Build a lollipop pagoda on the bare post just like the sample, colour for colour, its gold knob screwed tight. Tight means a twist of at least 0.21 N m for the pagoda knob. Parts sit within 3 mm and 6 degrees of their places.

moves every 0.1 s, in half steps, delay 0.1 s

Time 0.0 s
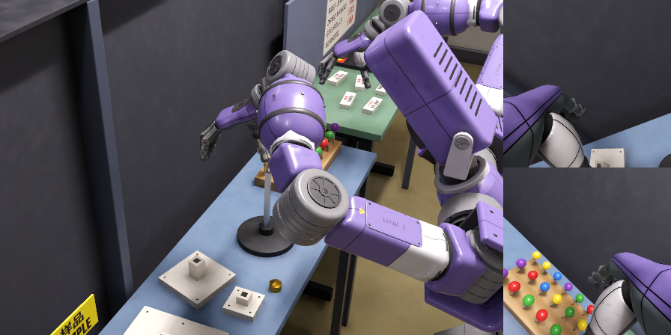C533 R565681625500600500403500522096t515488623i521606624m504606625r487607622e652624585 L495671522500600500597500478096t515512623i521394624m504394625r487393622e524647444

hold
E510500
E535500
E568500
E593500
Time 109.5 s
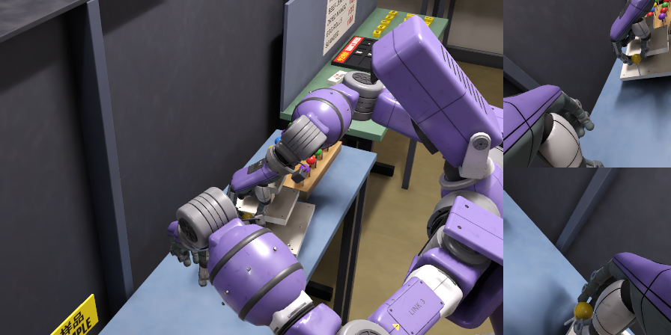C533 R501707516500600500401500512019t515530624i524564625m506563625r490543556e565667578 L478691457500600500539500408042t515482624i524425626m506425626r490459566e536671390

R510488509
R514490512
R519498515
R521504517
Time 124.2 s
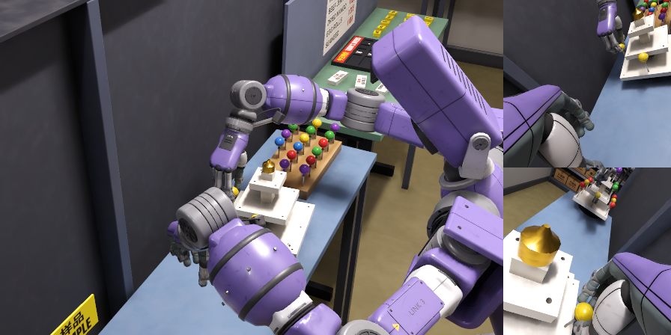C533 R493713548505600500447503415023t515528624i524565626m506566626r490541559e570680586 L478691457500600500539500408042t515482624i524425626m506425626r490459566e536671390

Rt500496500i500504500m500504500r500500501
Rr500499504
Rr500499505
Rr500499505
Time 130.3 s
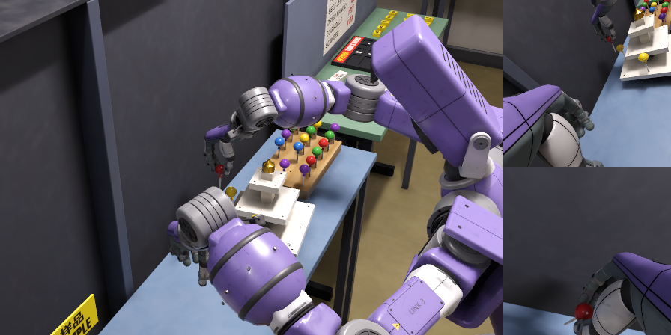C533 R483707558500600499433501575019t515529624i523563625m506563625r490542556e563669575 L478691457500600500539500408042t515482624i524425626m506425626r490459566e536671390

R491498390502532502500e454482398
R504502406500524500500e470472418
R510504425500518500500e484472440
R507504460e490484467
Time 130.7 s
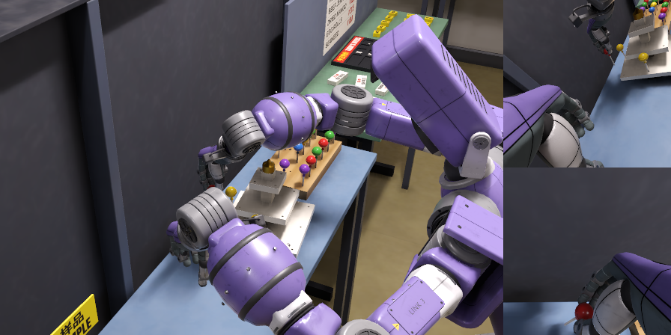C533 R482707537500600500451500587019t515529624i523563625m506563625r490542556e556665557 L478690457500600500539500408042t515482624i524425626m506425626r490459566e536671390

Re500492490
R500498500500500500500i500496499m500497499r500501500
hold
hold
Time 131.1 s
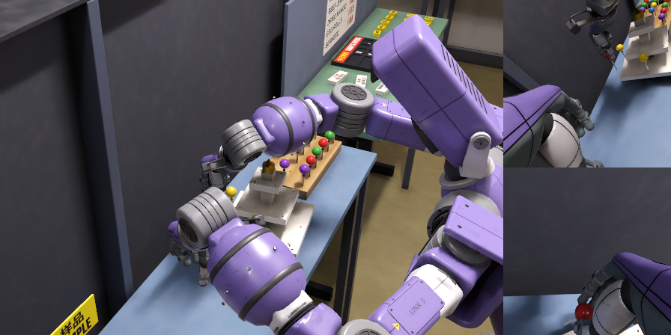C533 R483707533500600501453499588019t515529624i524563625m506563625r490543556e556664555 L478691458500600500539500408042t515482624i524425626m506425626r490459566e536671390

R505494493
R510488488
R515490479
R516500477
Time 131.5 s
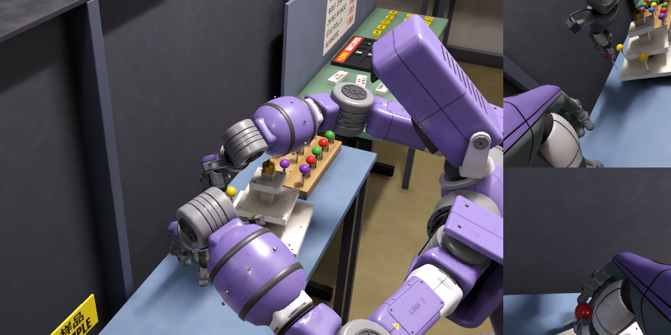C533 R484706532500600501453499588019t515530624i524563625m506563625r490543556e556663555 L478691457500600500539500408042t515482624i524425626m506425626r490459566e536671390

R513512480
R510520488
R507518491
R505510493
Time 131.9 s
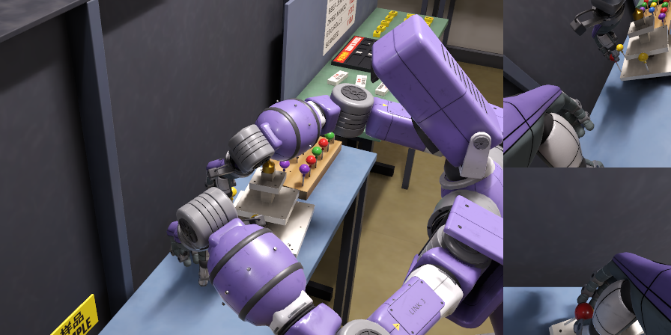C533 R487708528500600501453499588019t515530624i524563625m506563625r490543556e556665555 L478691457500600500539500408042t515482624i524425626m506425626r490459566e536671390

R503508495
R502508498
R498508500
R498508500
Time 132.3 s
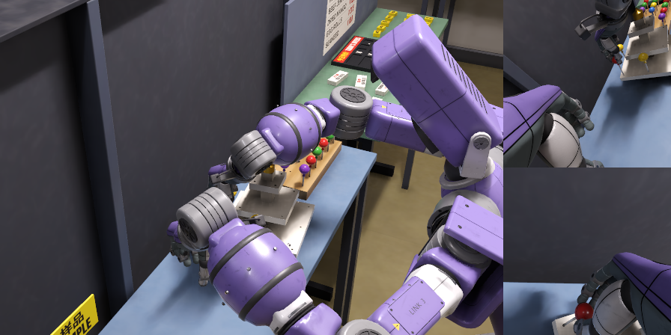C533 R487710527500600501453499588019t515530624i524563625m506563625r490543556e555666555 L478691457500600500539500408042t515482624i524425626m506425626r490459566e536671390

R500506500
hold
hold
hold
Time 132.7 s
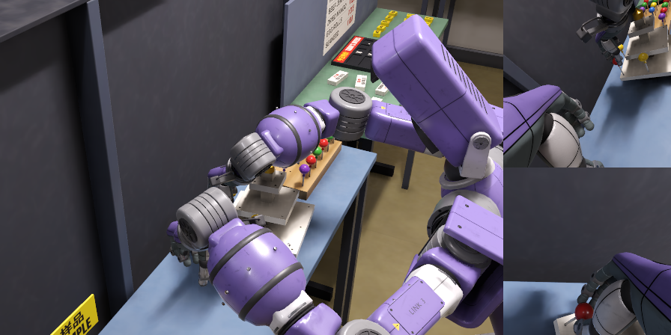C533 R487711527500600501453499588019t515530624i524563625m506563625r490543556e555666555 L478691457500600500539500408042t515482624i524425626m506425626r490459566e536671390

hold
R498504511490500500500
R497508519484500501500
R497508519488500500500
hold
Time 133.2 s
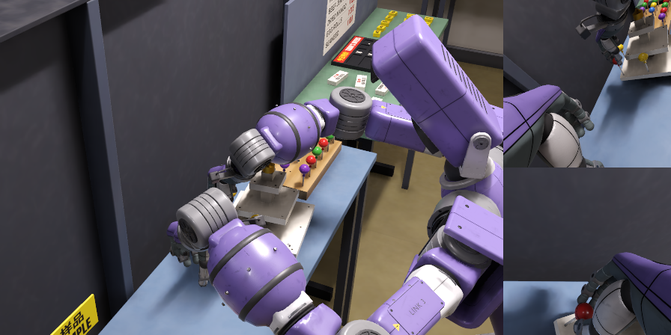C533 R487712529500600494453506588019t515530624i524563625m506563625r490543556e556668559 L478691458500600500539500408042t515482624i524425626m506425626r490459566e536671390

hold
hold
R500486500
R496472503502500500500
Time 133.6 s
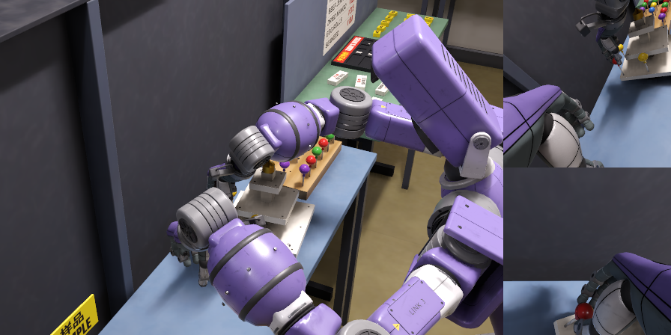C533 R487712529500600493453506588019t515530624i524563625m506564625r490543556e557667559 L478691457500600500539500408042t515482624i524425626m506425626r490459566e536671390

R489470506506500501500
R481478509510500500500
R483492507510500500500
R489500504508502501500
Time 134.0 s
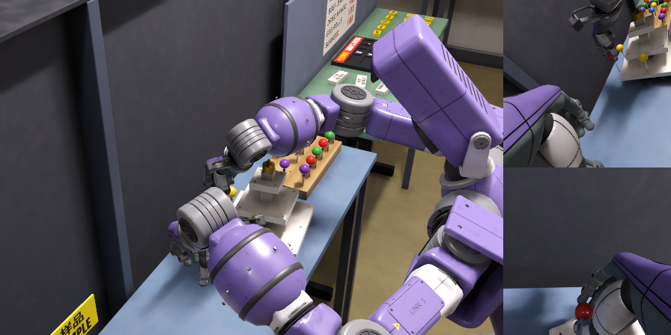C533 R484707531500600498453502588019t515530624i524563625m506564625r490543556e556665556 L478691457500600500539500408042t515482624i524425626m506425626r490459566e536671390

hold
hold
R500500500
hold
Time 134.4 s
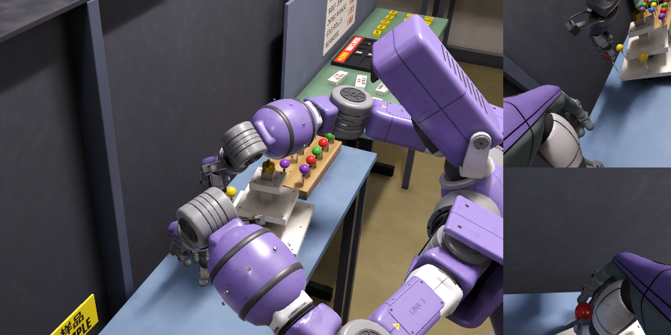C533 R483707531500600500453500588019t515530624i524563625m506564625r490543556e555665554 L478691457500600500539500408042t515482624i524425626m506425626r490459566e536671390

hold
R502498498
R503498495
R509500490
R514504487
R514508485e501498504
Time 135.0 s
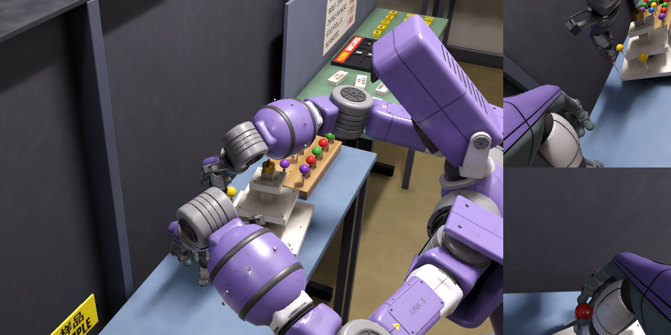C533 R484707530500600500453500588019t515530624i524563625m506564625r490543556e556665555 L478691457500600500539500408042t515482624i524425626m506425626r490459566e536671390

R514510485e500498502
R510510488
R507508493
R504508497t502510497m500497499
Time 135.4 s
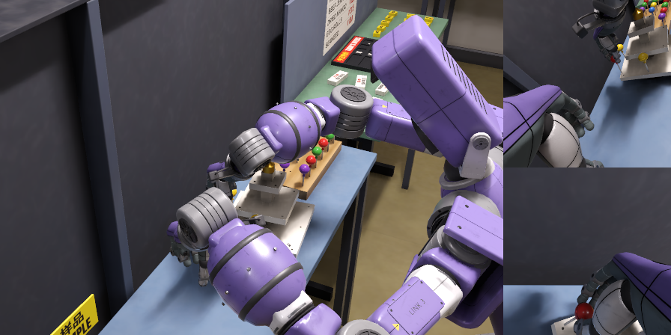C533 R487709527500600500453499588019t515530624i524563625m506564625r490543556e556665555 L478691457500600500539500408042t515482624i524425626m506425626r490459566e536671390

R502508500
R500508500
R500508500
R500506500
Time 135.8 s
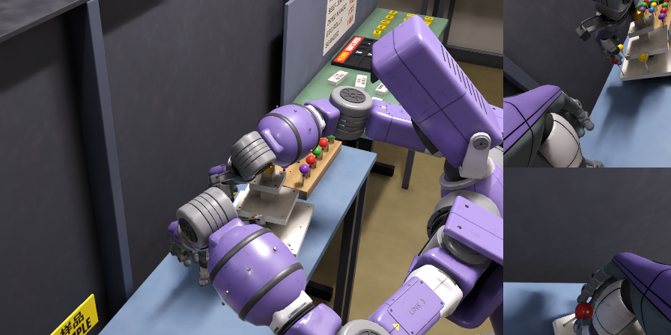C533 R487711527500600500453500588019t515530624i524563626m506564625r490543556e555666555 L478691457500600500539500408042t515482624i524425626m506425626r490459566e536671390

hold
hold
hold
R498504511492500499500
R497508517486500500500
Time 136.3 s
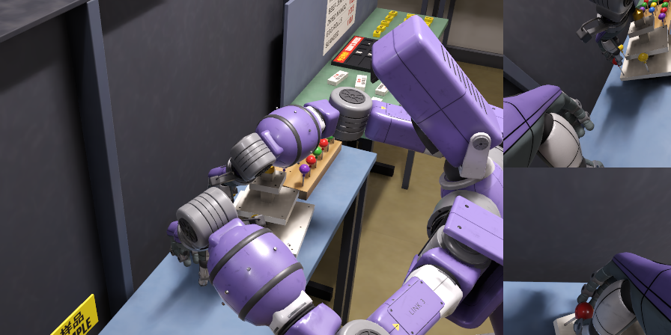C533 R487711527500600500453500588019t515530624i524563626m506564625r490543556e556666556 L478691457500600500539500408042t515482624i524425626m506425626r490459566e536671390

R498508514
R499502506496500501500
Rt501508498i499494498
hold
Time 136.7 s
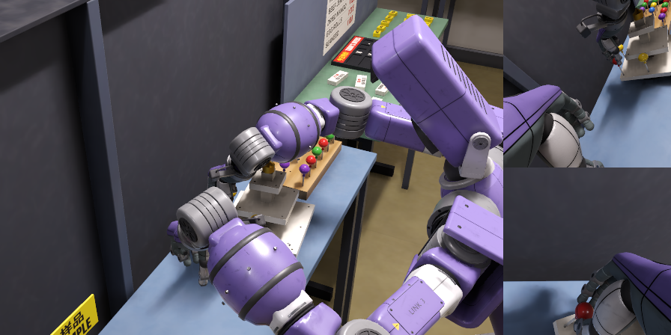C533 R487712529500600494453506588019t515530624i524564626m506564626r490543556e556667559 L478691457500600500539500408042t515482624i524425626m506425626r490459566e536671390

R500496500
R498480498
R495464495504498499500
R488468490506498499500
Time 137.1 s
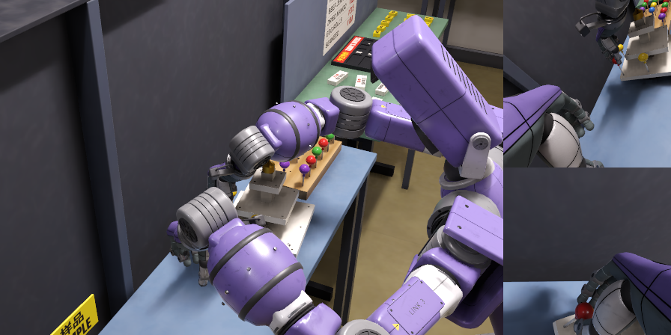C533 R486710529500600494453505588019t515530624i524563625m506564625r490543556e556666558 L478691458500600500539500408042t515482624i524425626m506425626r490459566e536671390

R481484485506500501500
R475498484508500501500
R477506486508500501500
R486506490
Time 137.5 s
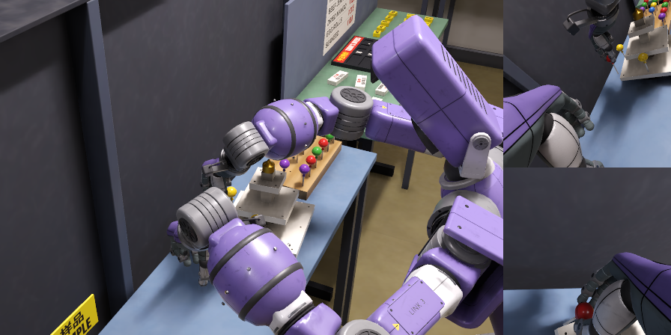C533 R482707527500600499453501588019t515530624i524563625m506564625r490543556e554665550 L478691457500600500539500408042t515482624i524425626m506425626r490459566e536671390

hold
hold
hold
R509496503
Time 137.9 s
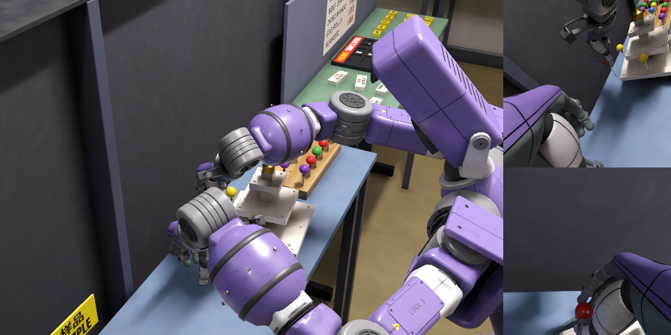C533 R481707526500600500453500588019t515530624i524563625m506564625r490543556e554665548 L478691458500600500539500408042t515482624i524425626m506425626r490459566e536671390

R517492505
R521492506
R523498506
R517510505e505496517
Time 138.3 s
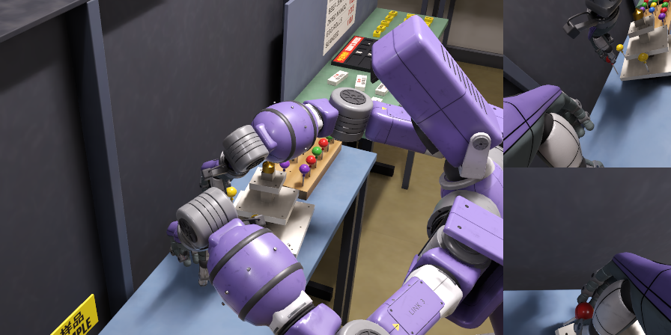C533 R485706527499600500453499588019t515530624i524563625m506564625r490543556e555664553 L478691457500600500539500408042t515482624i524425626m506425626r490459566e536671390

R511518504
R509516503
R509510503
R504508501
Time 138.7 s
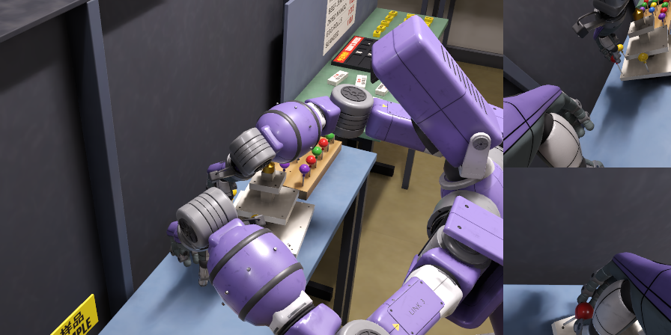C533 R487709527500600500453500588019t515530624i524563625m506564625r490543556e556665556 L478691457500600500539500408042t515482624i524425626m506425626r490459566e536671390

R500508500
R500508500
R500508500
hold
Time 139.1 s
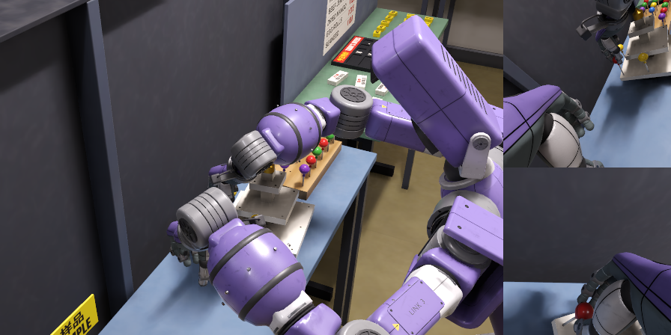C533 R488711528500600500453500588019t515530624i524563625m506564625r490543556e556666556 L478691457500600500539500408042t515482624i524425626m506425626r490459566e536671390

hold
hold
R500502500
R497506507495500497500
R494510513491500495500
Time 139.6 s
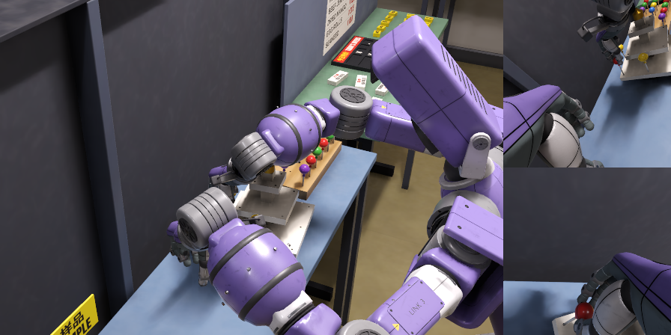C533 R488711528500600500453500588019t515530624i524563625m506564625r490543556e556666556 L478691457500600500539500408042t515482624i524425626m506425626r490459566e536671390

R494506511
hold
hold
R500500500
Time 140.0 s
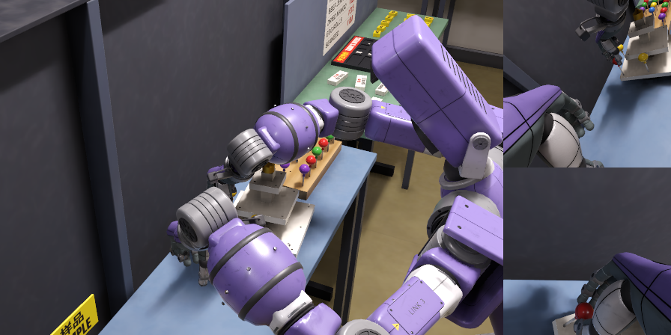C533 R487713529502600496453504588019t515530624i524563625m506564625r490543556e556667557 L478691457500600500539500408042t515482624i524425626m506425626r490459566e536671390

R500496502
R498480502
R498464502502500502500
R493468505504500501500
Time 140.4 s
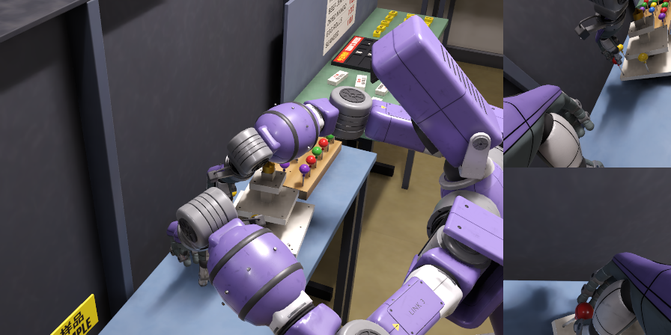C533 R486710529502600496453504588019t515530624i524563625m506564625r490543556e556665557 L478691457500600500539500408042t515482624i524425626m506425626r490459566e536671390

R489482508504500501500
R486498511504500501500
R486506513505500503500
hold
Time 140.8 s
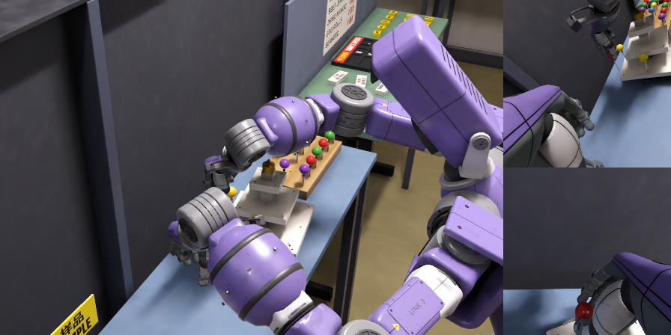C533 R484707531501600500453501588019t515530624i524563625m506564625r490543556e556664555 L478691457500600500539500408042t515482624i524425626m506425626r490459566e536671390

hold
R500500500
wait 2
R504496497
R507494493
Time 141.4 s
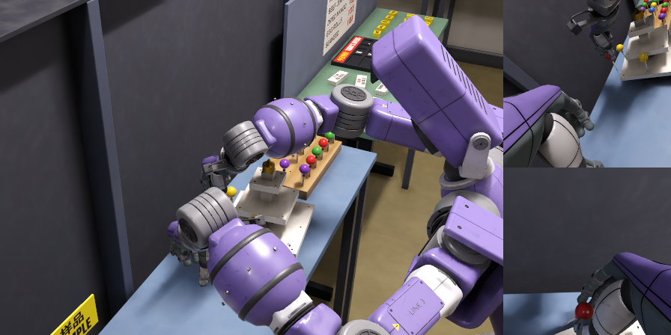C533 R484707532500600500453500588019t515530624i524563625m506564625r490543556e556664555 L478691457500600500539500408042t515482624i524425626m506425626r490459566e536671390

R510498488
R512508486
R512512486
R512512488
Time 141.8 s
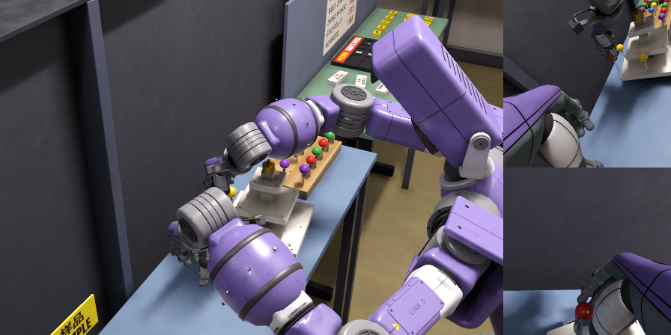C533 R486708530499600500453499588019t515530624i524563625m506564625r490543556e556665556 L478691457500600500539500408042t515482624i524425626m506425626r490459566e536671390

R510508490
R507508493
R503508495
R500508498t502509498m500496499
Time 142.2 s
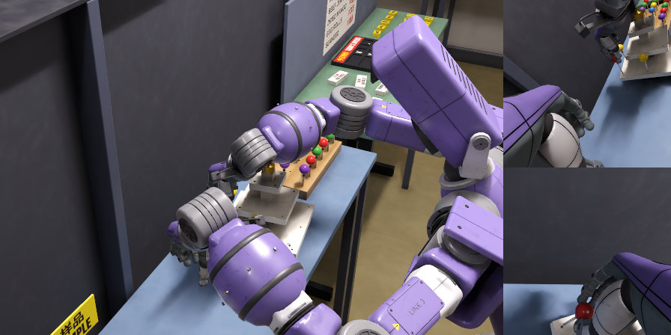C533 R487710528500600500453499588019t515530624i524563625m506564625r490543556e556666556 L478691457500600500539500408042t515482624i524425626m506425626r490459566e536671390

R500508500
R500508500
R500506500
hold
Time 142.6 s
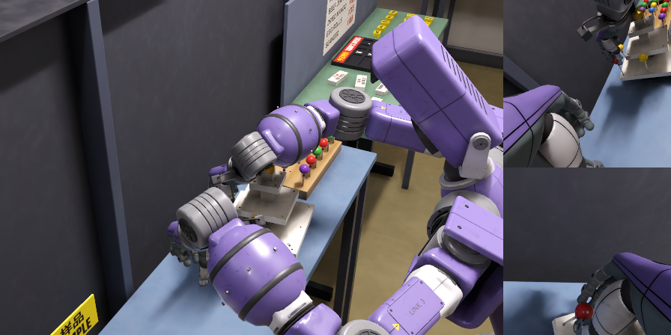C533 R488711528500600500453500588019t515530624i524563625m506563625r490543556e556667556 L478691457500600500539500408042t515482624i524425626m506425626r490459566e536671390

hold
hold
hold
R495504509493500497500
R492506515489500496500
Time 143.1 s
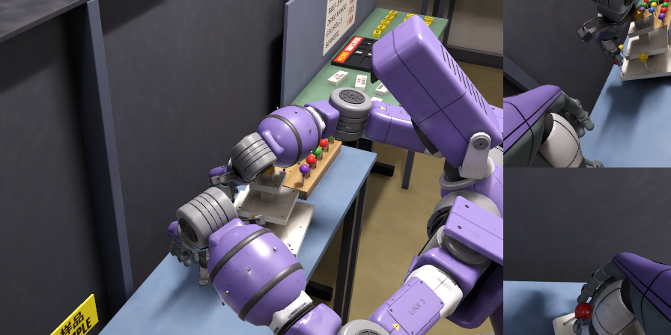C533 R487712528500600499453501588019t515530624i524563625m506563625r490543556e556667556 L478691457500600500539500408042t515482624i524425626m506425626r490459566e536671390

R494506513e501498508
hold
hold
hold
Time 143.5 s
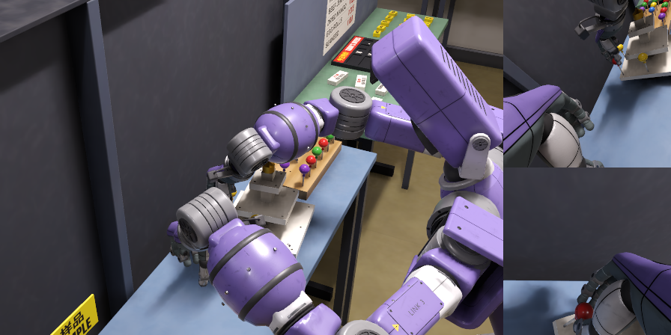C533 R487712529502600495453505588019t515530624i524563625m506563626r490543556e556667557 L478691457500600500539500408042t515482624i524425626m506425626r490459566e536672390

R500482502
R500468500502500500500
R495468497504500501500
R488484492504500501500
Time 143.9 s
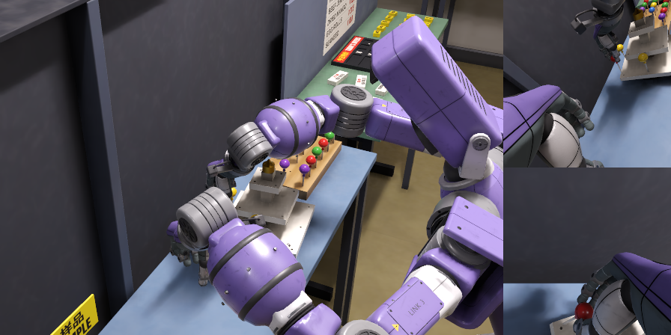C533 R486708529501600497453504588019t515530624i524563625m506563626r490543556e556665556 L478690457500600500539500408042t515482624i524425626m506425626r490459566e536672390

R479496485505500503500
R473504482507500503500
R479504485
hold
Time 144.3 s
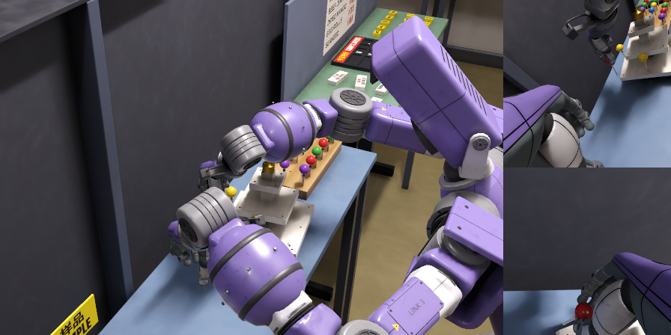C533 R482708526500600500453500588019t515530624i524563625m506563626r490543556e554665549 L478691457500600500539500408042t515482624i524425626m506425626r490459566e536672390

hold
hold
R508496501
R517492503
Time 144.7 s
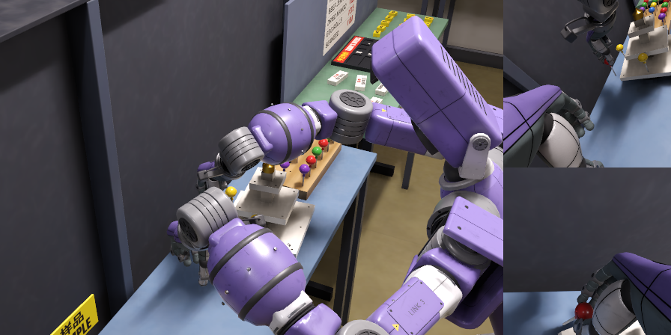C533 R482707526500600500453500588019t515530624i524563625m506563626r490543556e554665550 L478691457500600500539500408042t515482624i524425626m506425626r490459566e536672390

R521492505
R521498506
R517508503
R513516502
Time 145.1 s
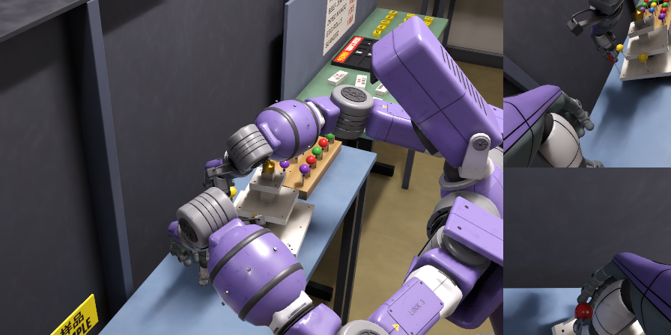C533 R486707527500600500453499588019t515530624i524563625m506563626r490543556e556664554 L478691457500600500539500408042t515482624i524425626m506425626r490459566e536672390

R508516501
R507510503
R504508501
R502508500
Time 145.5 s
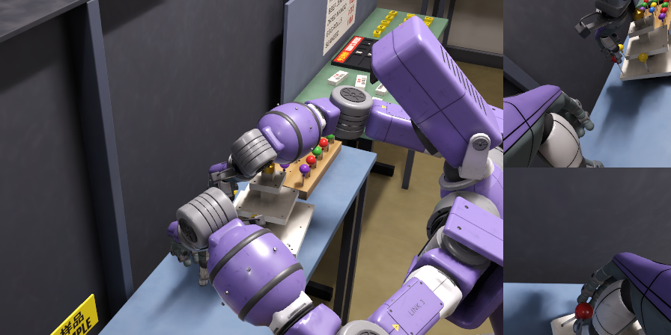C533 R488710528500600500453500588019t515530624i524563625m506563626r490543556e556666556 L478691457500600500539500408042t515482624i524425626m506425626r490459566e536672390

R500508500
R500508500
R500506500
hold
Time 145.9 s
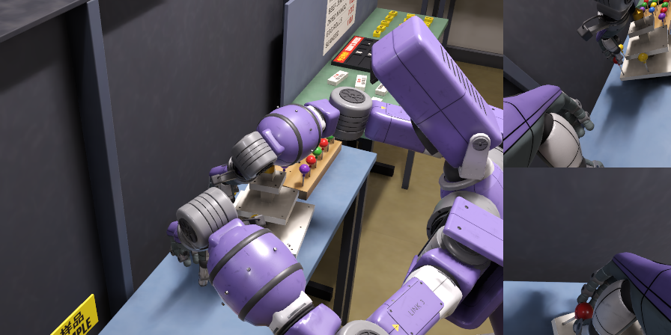C533 R488711528500600500453500588019t515530624i524563625m506563626r490543556e556667556 L478691457500600500539500408042t515482624i524425626m506425626r490459566e536672390

hold
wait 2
R495504507495500497500
R492508514491500493500e498500502
R492508512493500493500t500509498i499495499
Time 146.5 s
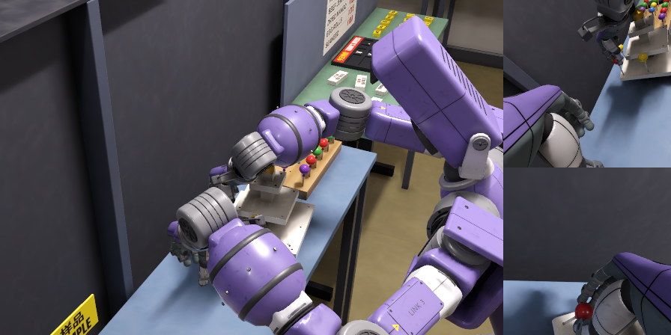C533 R487712528501600498453502588019t515530624i524563625m506563626r490543556e556667557 L478691457500600500539500408042t515482624i524425626m506425626r490459566e536672390

R497502505
R500500500500500500500
hold
R500496500
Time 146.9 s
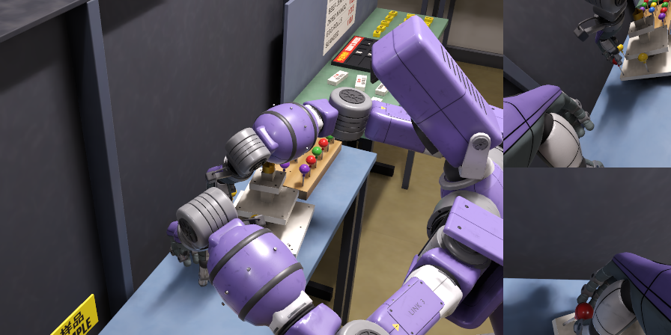C533 R487712529504600496453505588019t515530624i524563625m506564626r490543556e556667557 L478691457500600500539500408042t515482624i524425626m506425626r490459566e536671390

R500480500
R498464500502500502500
R493468505505500503500
R488482510505500505500
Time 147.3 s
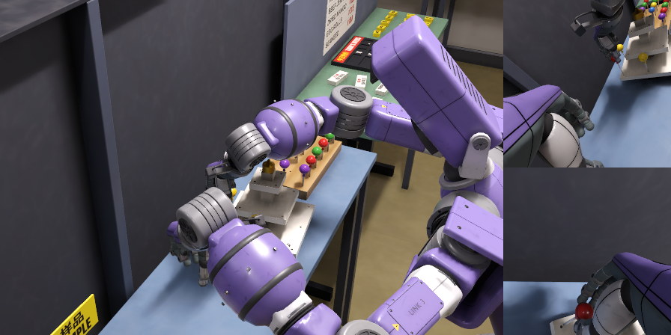C533 R486708529503600497453504588019t514530624i524563625m506564626r490543556e556664556 L478691457500600500539500408042t515482624i524425626m506425626r490459566e536671390

R488498512505500503500
R490508512505500503500
R493508507
hold
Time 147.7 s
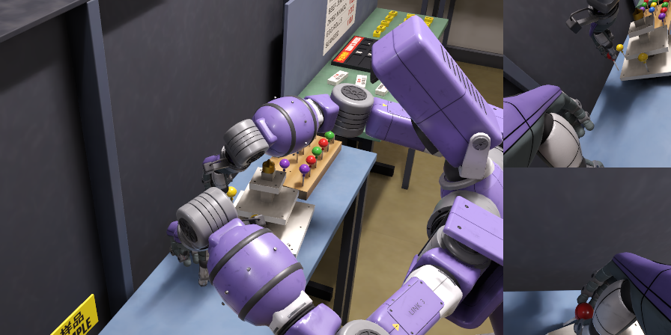C533 R484707532500600500453500588019t514530624i524563625m506564626r490543556e556665556 L478691457500600500539500408042t515482624i524425626m506425626r490459566e536671390

hold
hold
R505494493t502509497
R510490488
R513492482
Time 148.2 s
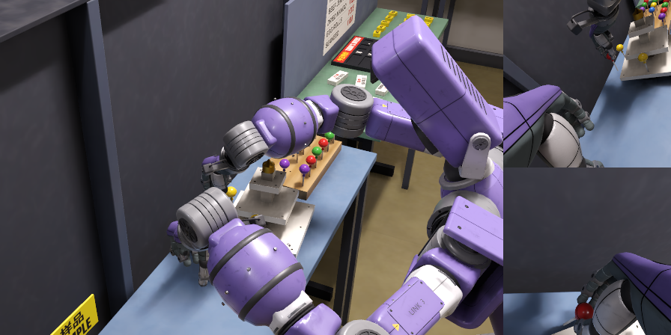C533 R484707531500600500453500588019t515530624i524563625m506564626r490543556e556664555 L478691457500600500539500408042t515482624i524425626m506425626r490459566e536671390

R513500484
R512510486
R507518491
R505516495
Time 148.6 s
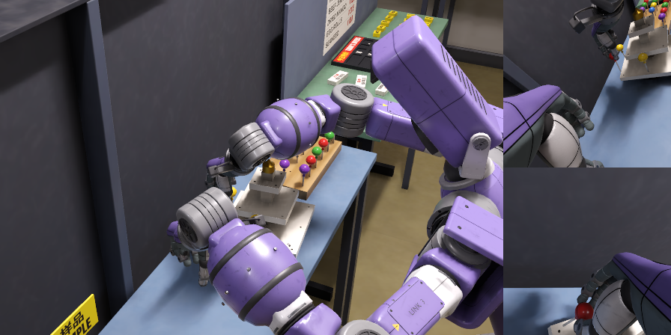C533 R487707528500600500453500588019t515530624i524563625m506563626r490543556e556665555 L478691457500600500539500408042t515482624i524425626m506425626r490459566e536671390

R505510495
R504506497
R500508498
R500510498
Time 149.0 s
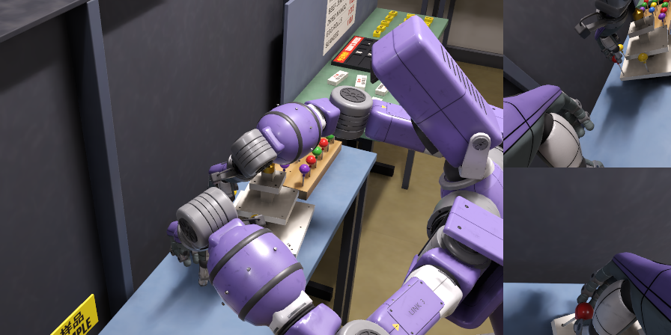C533 R488710527500600500453500588019t515530624i524563625m506563626r490543556e556666556 L478691457500600500539500408042t515482624i524425626m506425626r490459566e536671390

R500508500e500498500
R500504500e500498500
Re500494498
R500502500
